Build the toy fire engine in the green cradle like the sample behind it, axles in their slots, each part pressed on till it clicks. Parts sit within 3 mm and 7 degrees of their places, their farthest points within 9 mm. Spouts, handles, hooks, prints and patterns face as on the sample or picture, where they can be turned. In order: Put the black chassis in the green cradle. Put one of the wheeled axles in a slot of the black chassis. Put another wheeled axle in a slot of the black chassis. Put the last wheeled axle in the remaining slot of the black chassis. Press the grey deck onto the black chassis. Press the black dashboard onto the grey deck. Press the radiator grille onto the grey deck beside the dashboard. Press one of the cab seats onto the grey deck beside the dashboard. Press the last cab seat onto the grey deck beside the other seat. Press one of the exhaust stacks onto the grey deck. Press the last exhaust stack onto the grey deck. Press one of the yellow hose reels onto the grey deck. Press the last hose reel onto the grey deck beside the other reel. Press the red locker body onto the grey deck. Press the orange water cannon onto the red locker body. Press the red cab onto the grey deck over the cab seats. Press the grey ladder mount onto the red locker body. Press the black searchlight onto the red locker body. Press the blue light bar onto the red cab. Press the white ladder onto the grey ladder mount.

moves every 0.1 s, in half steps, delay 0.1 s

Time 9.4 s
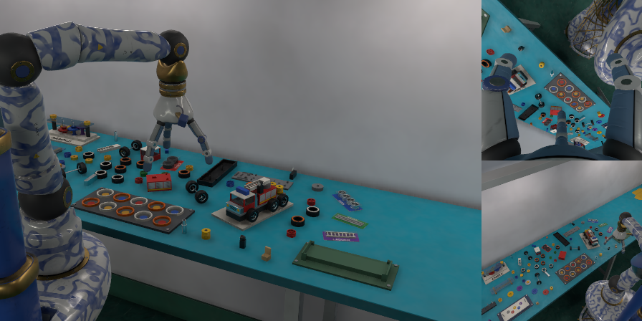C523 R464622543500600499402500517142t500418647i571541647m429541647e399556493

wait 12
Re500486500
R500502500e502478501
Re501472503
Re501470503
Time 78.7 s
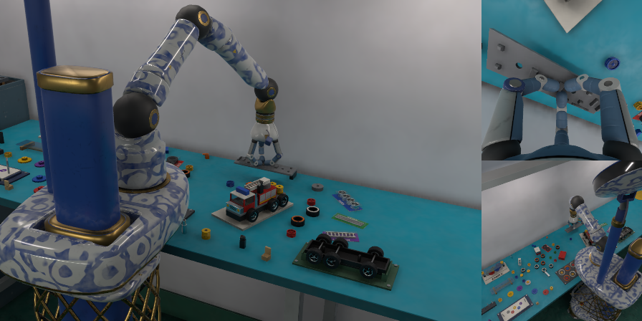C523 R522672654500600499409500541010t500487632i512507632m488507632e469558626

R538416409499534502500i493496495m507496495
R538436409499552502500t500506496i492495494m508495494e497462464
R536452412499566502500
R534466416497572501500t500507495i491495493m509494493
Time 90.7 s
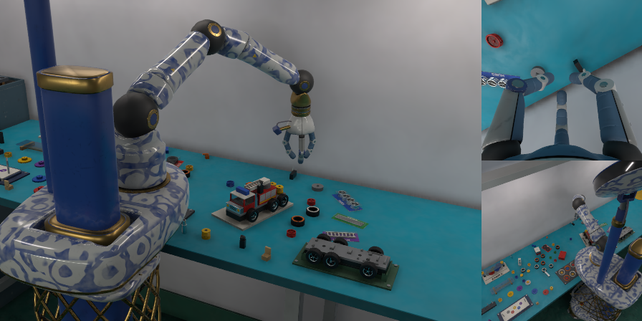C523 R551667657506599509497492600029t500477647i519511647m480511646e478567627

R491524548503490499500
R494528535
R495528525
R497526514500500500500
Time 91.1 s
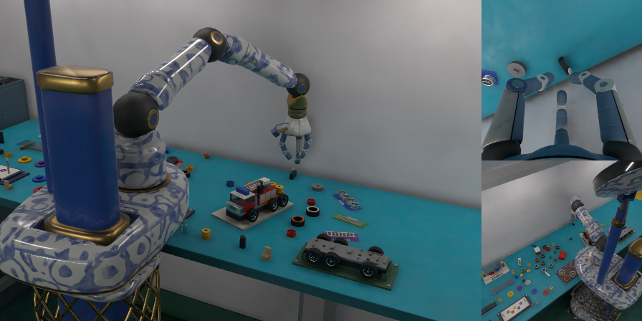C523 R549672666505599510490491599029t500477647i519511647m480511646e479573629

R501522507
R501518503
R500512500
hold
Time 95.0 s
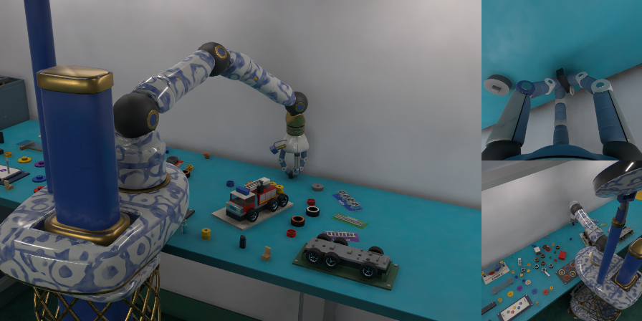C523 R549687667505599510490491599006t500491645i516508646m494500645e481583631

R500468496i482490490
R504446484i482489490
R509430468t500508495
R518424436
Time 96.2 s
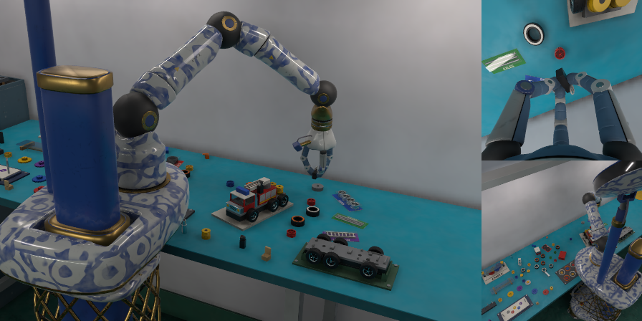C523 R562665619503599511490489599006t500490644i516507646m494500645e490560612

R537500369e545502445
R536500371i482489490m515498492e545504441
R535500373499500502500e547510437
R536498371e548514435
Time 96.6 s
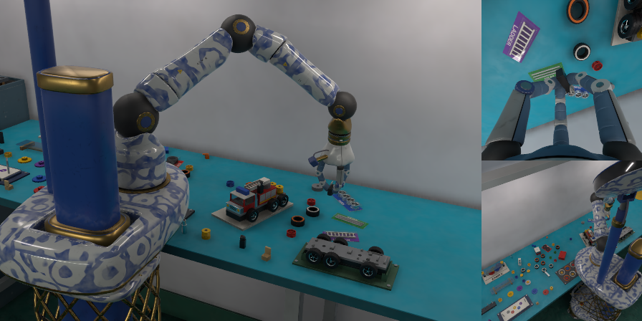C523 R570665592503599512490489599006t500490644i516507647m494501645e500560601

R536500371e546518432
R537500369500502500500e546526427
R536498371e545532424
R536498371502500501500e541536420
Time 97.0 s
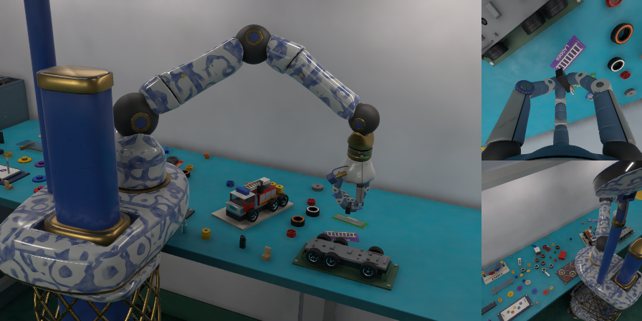C523 R578665564501599512491488599006t500490644i517507647m494501645e509564586

R535498373
R534500379500500500500t500509496m514499493
R529504392
R521516418
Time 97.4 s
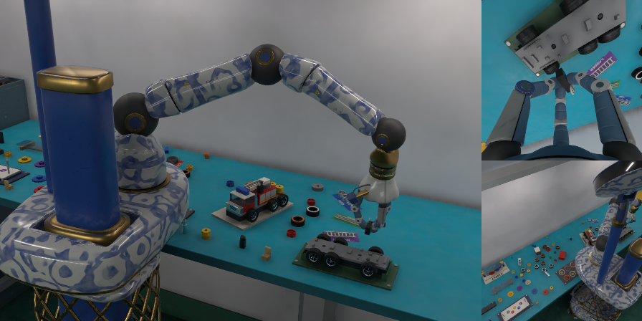C523 R585665539500599513491487599006t500491644i517507647m494501645e517572568

R517526441
R512528467
R505526487
hold
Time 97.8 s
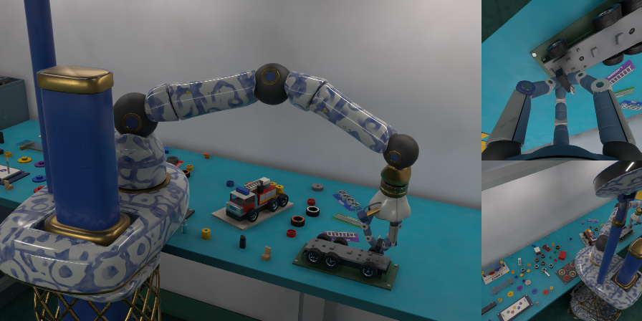C523 R588671528500599513491487599006t500491645i517507647m494501645e520581557

R499504502
hold
hold
hold
hold
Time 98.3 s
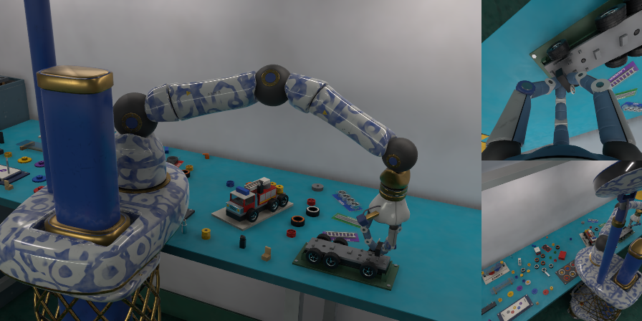C523 R588672528500599513491487599006t500491645i517507647m494501645e521582557

R501504498503500499500
R501508498506498497500
R499512497506498497500
R498510499
R500512500
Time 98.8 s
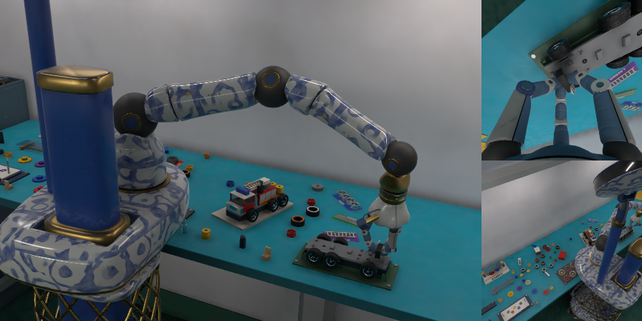C523 R588673528502599516490484598006t500491645i517507647m494501645e521582555

R500512500
R500512500t501509495i481490489m513499494
R500510500
R500506500
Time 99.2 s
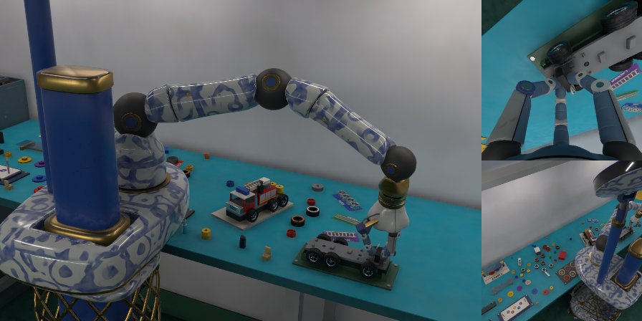C523 R588676528502599516490484598006t500491645i517508647m494501645e521583555

hold
hold
R500506500t501515490i473484481m521494486
R500514500t501519487i468481475m527491481
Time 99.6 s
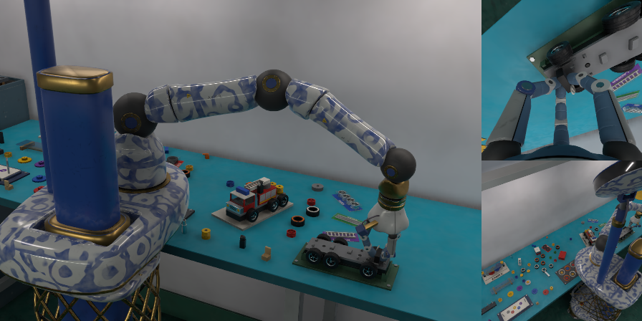C523 R588677528502599516490484598006t500491644i516508647m494502646e521584554

R500518500t501519487i467481474m527490480
R500524500t501518488i468481475
R500528500t501518488i468481476m527486476
R500532500t500517489i469483478
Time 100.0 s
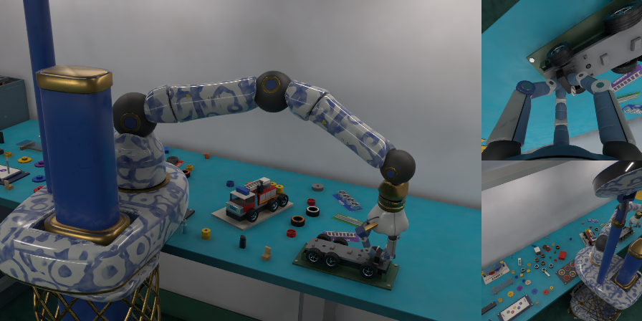C523 R588678528502599516490484598004t500493643i516508646m495501645e521585554

R500532500
hold
hold
R499522502t500509495i483490491m515492490
R499512502t500499500i499500500m501500500e502506508
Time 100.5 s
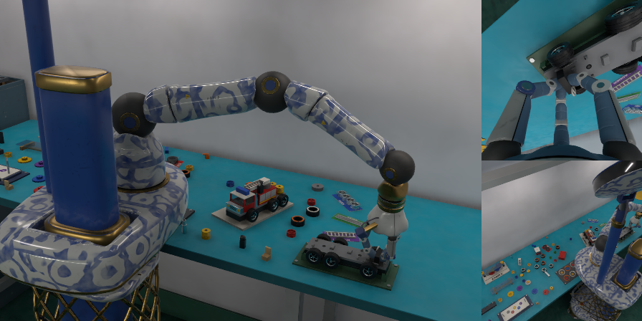C523 R588678528503599516490484598004t500493643i516509646m494502644e521585554

R499504502i501500500m499500500e503504506
R499500502500500500500t500498500i501500500m499501500e502500505
R500498500t500498500i501501500m498501500
Rt500497500i501501500m498502500
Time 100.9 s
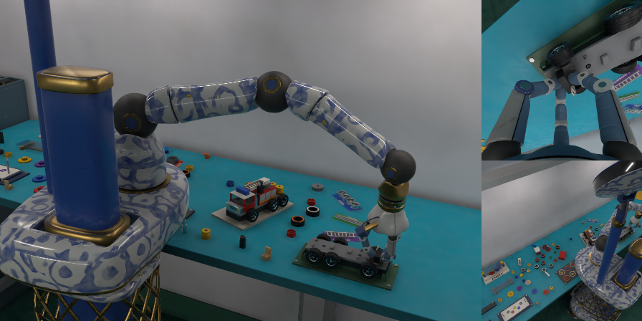C523 R588677528502599517490484598008t500491643i518510646m493502644e521585555

Rt500490502i505504500m489508501
Rt500485504i506504500m486510502
Rt500483505i504503500m484511502
Rt500482505i501500500m492506501
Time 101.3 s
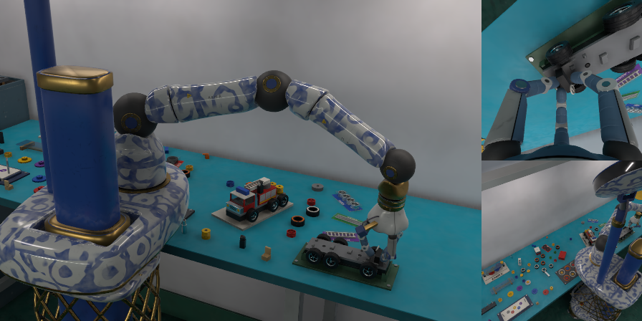C523 R588677528502599516490484598023t500486643i522513646m483509645e521585555

Rt500483505i498499500m499501501
R499506497t500484505i496498500
Rt500485505
Rt500498502
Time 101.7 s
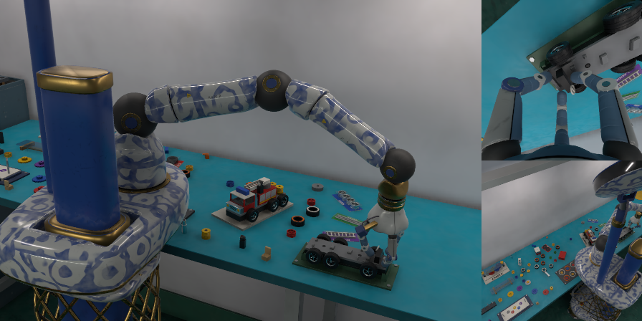C523 R588677528502599516490484598034t500474646i521512646m479512647e521584555

Rt500499502m501499500
Rt500500502
R500502500
R499490502t500499501
R499472502
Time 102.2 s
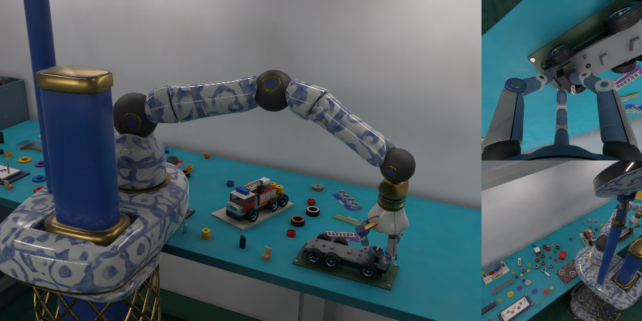C523 R588677528502599516490484598031t500475648i520511646m480511647e521584555

R500444504t500502499
R497424514t500500499i502501500m498501500
R489416544t500499499i503502500m497502500
R482420577t500498499i503502500m497502500
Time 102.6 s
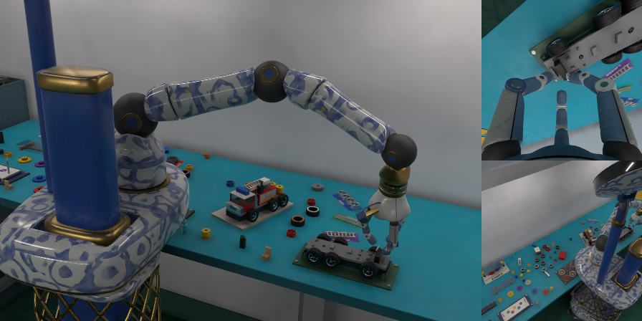C523 R588667529502599516490484598031t500475647i520511646m480511647e519578557

R472442606499498502500e466432580
R462468619499494502500e462442587
R456488627501492503500e458450586
R450496625499488502500e455456580
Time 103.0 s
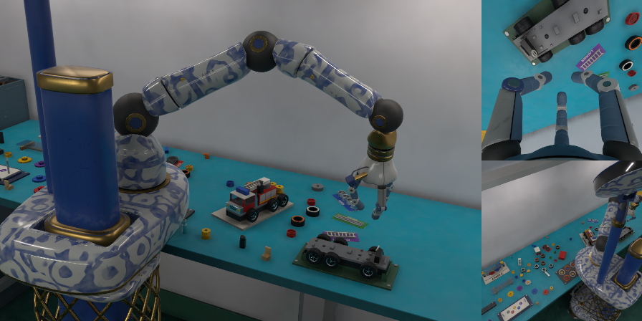C523 R582654549502599516488485598036t500473647i522513646m477513647e512563572

R445500621499486502500e451460574
R440500618499484502500
R434500617497482501500
R429500614497480501500
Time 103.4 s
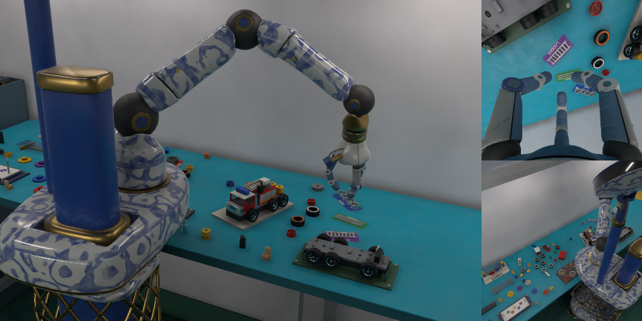C523 R571654574501599515479485597036t500473647i523513646m477513647e502554588

R423500611497480501500
R419500606497480501500e435470550
R414500603497480501500
R410500598497482501500
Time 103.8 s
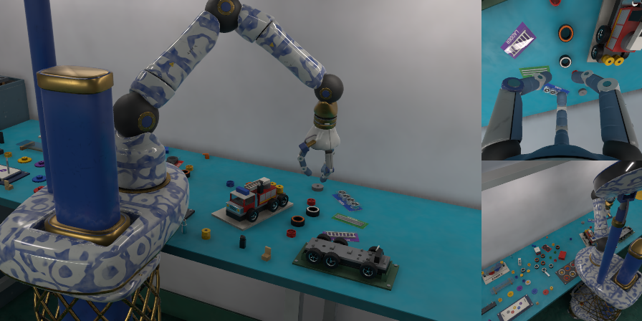C523 R555654597499599513465488593037t500473647i523513646m477513647e488546599

R406500594497482501500
R402500592497480501500
R400500588497480501500e429480524
R396500581497480501500e428482521
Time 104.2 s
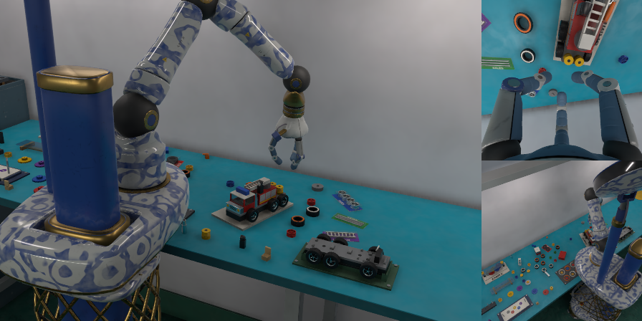C523 R535654617498599510453490588037t500473647i523513646m477513647e474540605

R392500577497482501500e430482513
R390500573497482501500e433482505
R385500568497480501500e434484504
R383500565497480501500e434486499
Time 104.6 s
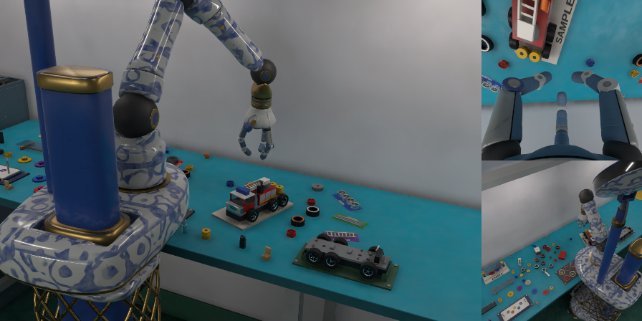C523 R513654634498600508441492581037t500473647i523513646m477513647e458536608

R381500556497480501500e435488498
R378500553497482501500
R377498547498482499500
R372500543498480499500
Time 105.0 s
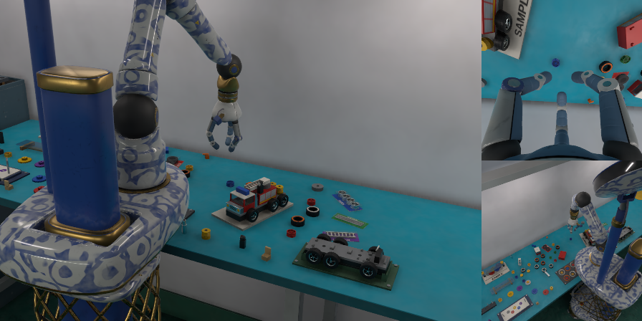C523 R488654646497600505430494571037t500473647i523513646m477513647e444533608

R372500535498480499500e439494491
R371500533497480501500e439498491
R371500526497482501500e442498488
R369498520498480499500e444500485
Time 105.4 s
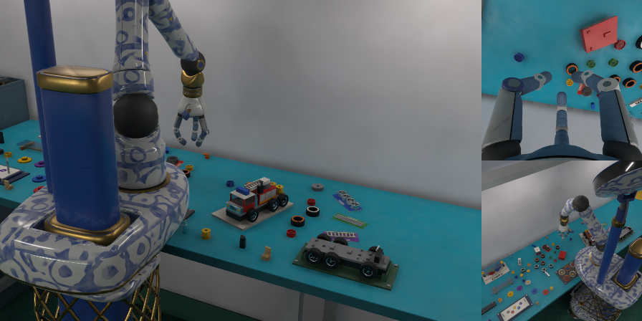C523 R461654654498600503421497561037t500473647i523513646m477513647e431532605

R369498513498480499500e445500483
R366500509498482499500e446504481
R368500501498482499500e449506480
R367500496498480499500e449506480
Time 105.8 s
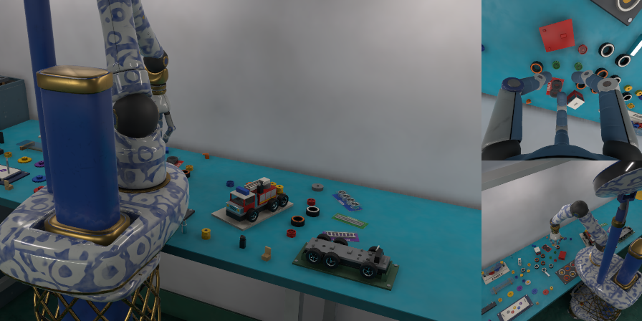C523 R433654657500600502413499549037t500473647i523513646m477513647e419532602

R369508488498482499500e447510484
R371518484498484499500e444516489
R375536477497488501500e441526494
R383550475499490502500e440534500
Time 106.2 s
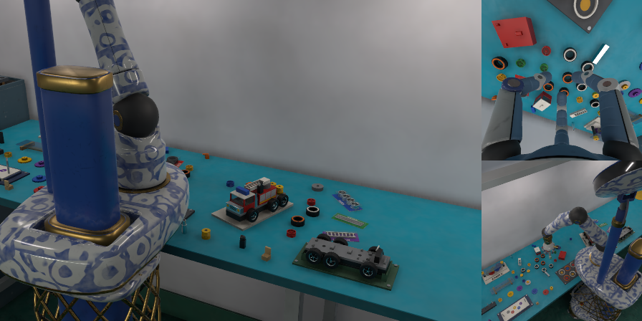C523 R406656655501600500407501538037t500473647i523513646m477513647e407534598

R404566475
R427574479502496501500
R453574485
R473564491
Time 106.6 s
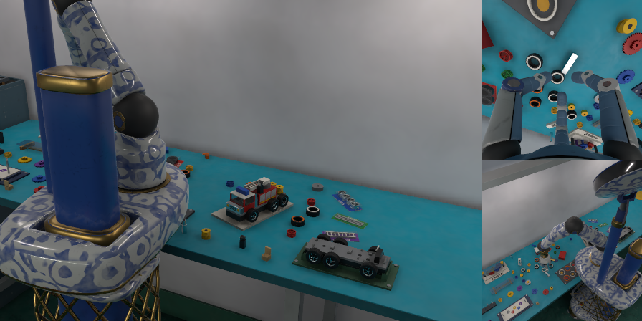C523 R385669650502600500406502533037t500473647i523513646m477513647e395543600

R490546497499500502500
R498530499
R500514500
hold
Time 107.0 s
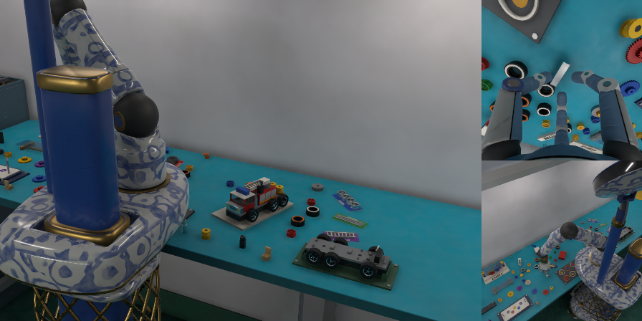C523 R381679649501600500405501533037t500473647i523513646m477513647e391549604

hold
hold
R502510501
R502522501
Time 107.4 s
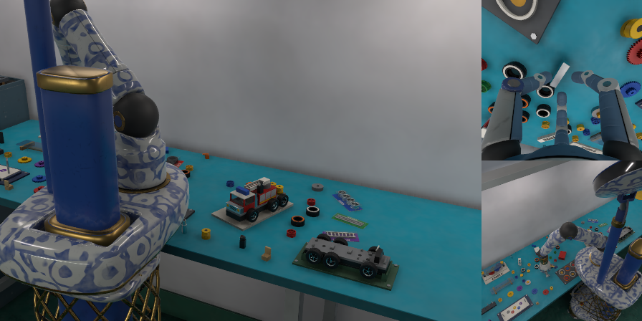C523 R381680649501600500405501532037t500473647i523513646m477513647e391549605

R502526501
R500524500502500501500
R500520500
R500514500
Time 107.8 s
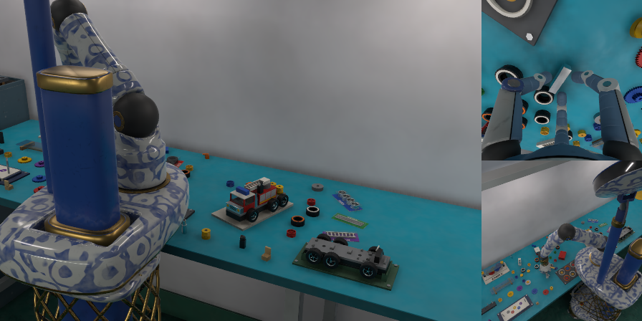C523 R382685649501600500405501533037t500473647i523513646m477513647e390552607

R500506500
hold
hold
Rt500503500i498499500m503498500
Rt500505500i496497500m505497500
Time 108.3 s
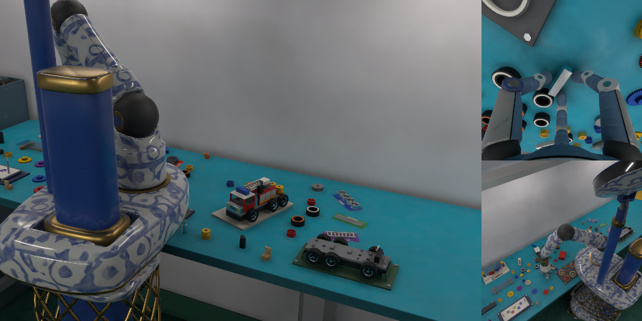C523 R382687649501600500405501532036t500473647i523513646m477513647e390553608

hold
Rt500505500i496497500m505497500
Rt500505500i496498500m505497500
Rt500505500i496498500m505497500
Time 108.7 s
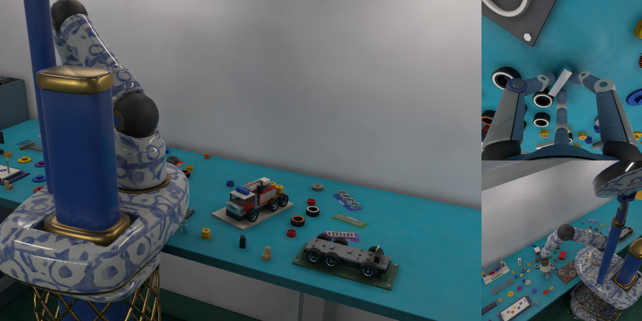C523 R382687649501600500405501532025t500479647i518510647m483510647e390553608

Rt500505500i496498500m505497500
Rt500499500i496497500m501499500
Rt500499499i495497499
Rt500499499i495496499
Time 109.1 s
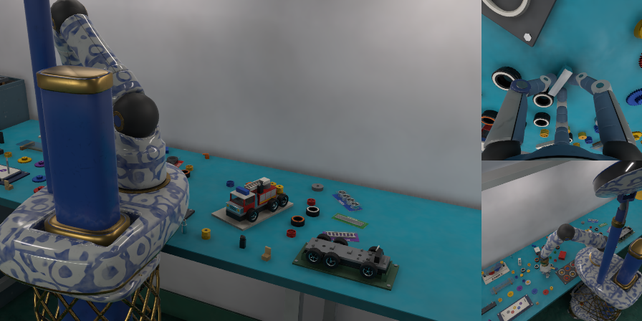C523 R382686649501600500405501532020t500481647i515509647m486509648e390553608

Ri495497499m500500499
Rt500503499i498499499m504498498
Rt500507498i495497497m508495496
Rt500510496i492494495m512493494
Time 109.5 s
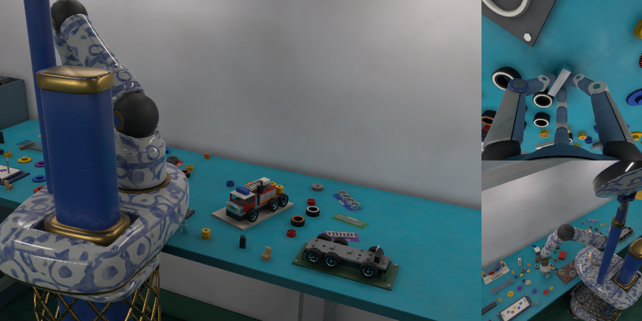C523 R382687649501600500405501532017t500480647i512508647m487508646e390553608

Rt500510496i492493495
Rm507494496
Rm502494498
Ri496493497m501494499
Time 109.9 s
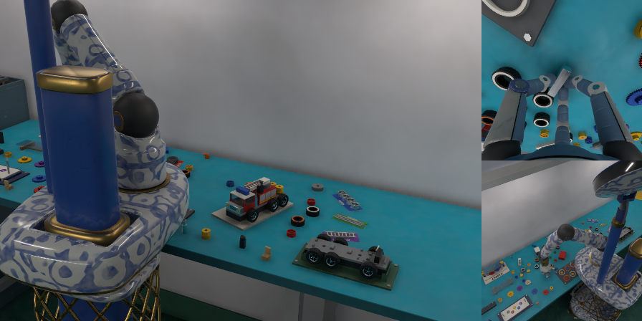C523 R382687649501600500405501532010t500481646i508507645m494507644e390553608

Ri494494496m505494497
hold
R498498499
R496496500
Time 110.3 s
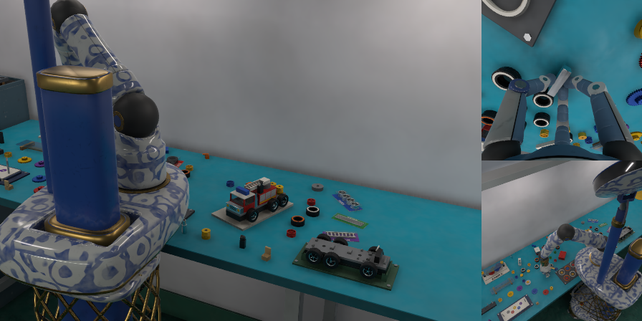C523 R382687649501600500405501532009t500481647i508507645m494506644e390553608

R487494499
R480496498
R479498497e482506487
R479502497
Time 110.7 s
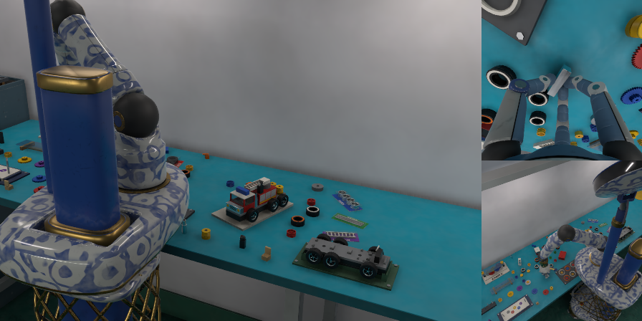C523 R379686649501600500405501533009t500481647i508507645m494507644e389553607

R483504497
R491504500t500507497i496496497m504496497
R497502501t500502499i498499499m501499499
Rt500499500i501500500m499500500
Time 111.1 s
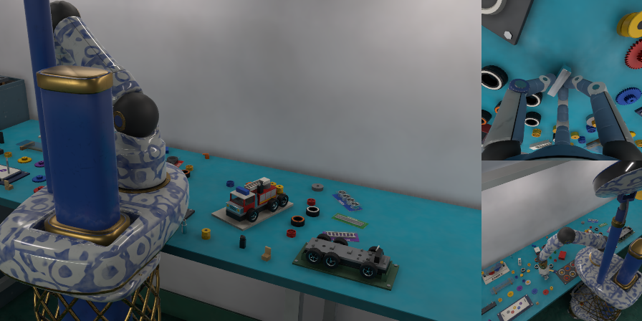C523 R376687649501600500405501533010t500481647i508507645m494507644e386555606

Rt500499500i501500500m499500500
Rt500498500i502501500m498501500
Rt500498500i503501500m497501500
Rt500494500i508504501m492504501
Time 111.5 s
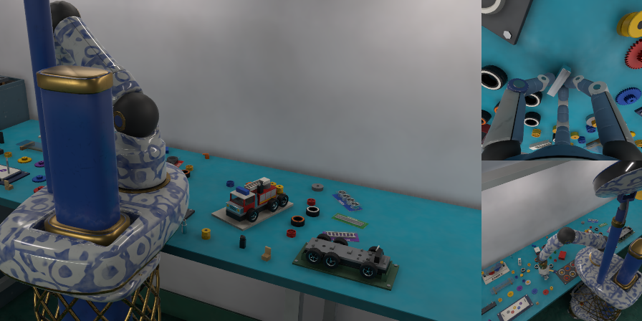C523 R376687649501600500405501533013t500479647i509508645m492508644e386555606

Rt500490500i514506501m485507502
Rt500485500i518509501m481509502
Rt500483500i519510501m479510502
Rt500482500i519510501m480510501
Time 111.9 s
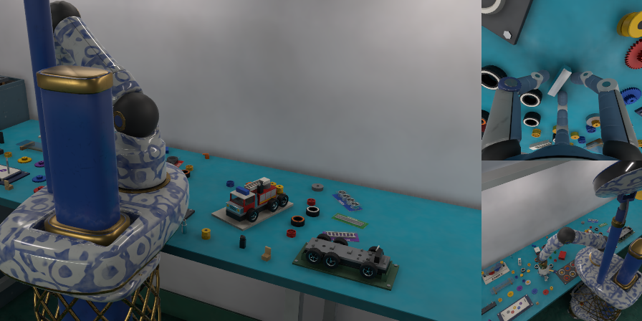C523 R376687649501600500405501532043t500466647i524514646m477515646e386555606

Ri514507500m485507500
Rt500495500
hold
Ri502501500
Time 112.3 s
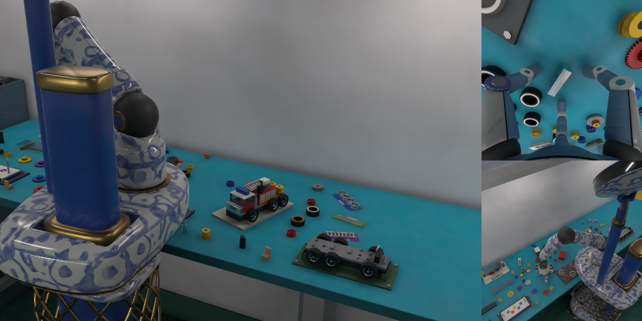C523 R376687649501600500405501532076t500452647i539523646m460523647e386555606

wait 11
R503500499
R505500498
R508500498
R509498496
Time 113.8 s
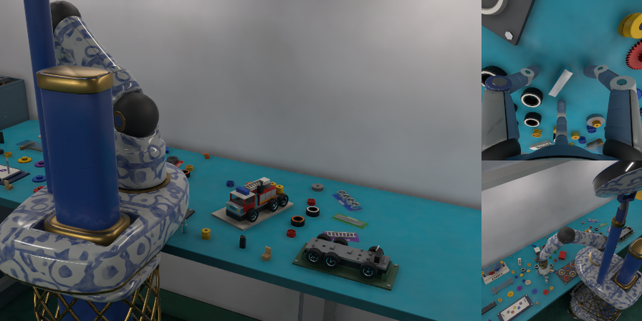C523 R376687649501600500405501532078t500453647i540523646m459523647e386555606

R512498495
R512500495
R512500495
R511500497
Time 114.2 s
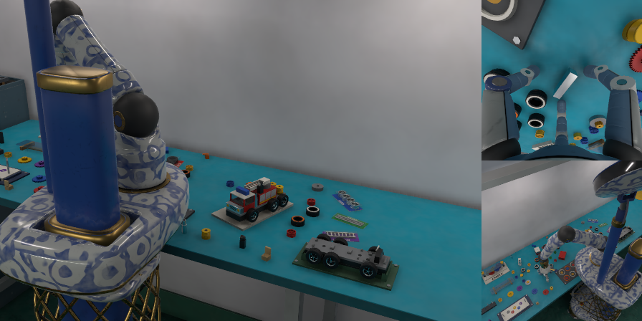C523 R379687648501600500405500532078t500453647i540523646m459523647e388554606

R511500497
R511500497
R509500496
R506498497
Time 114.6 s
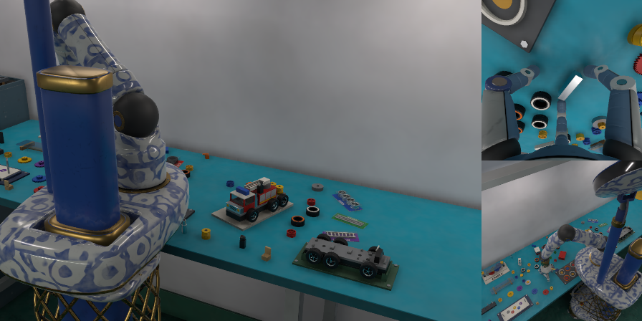C523 R381687647501600501405500532078t500453647i540523646m459523647e389553607

hold
R503500499
hold
hold
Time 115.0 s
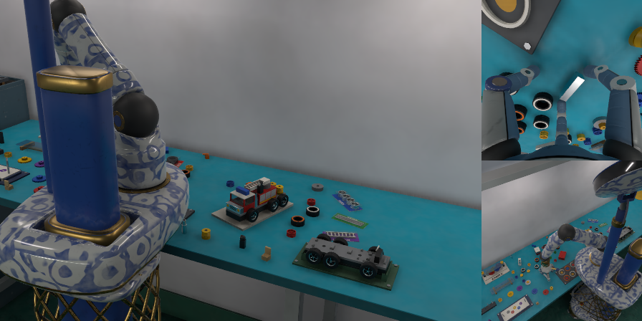C523 R382687647501600500405501532078t500453647i540523646m459523647e389552607

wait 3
R502500501498502499500
Rt500503499i498499500m503499500
Rt500505499i496498500m504498500
Rt500505500m504498500
